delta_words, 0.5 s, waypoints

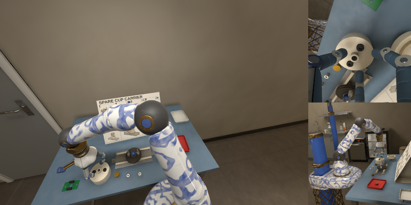R -304 595 243, 1 100 -1, -19 1 98, 52, tips 0 -34 147, 29 17 146, -29 17 147. Base. Camera 679, 0 60 80, 100 0 0

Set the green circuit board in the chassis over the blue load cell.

R left 88 down 35 near 45 cw 27 tipleft 1 open 1i500500500m500500500 B500500500
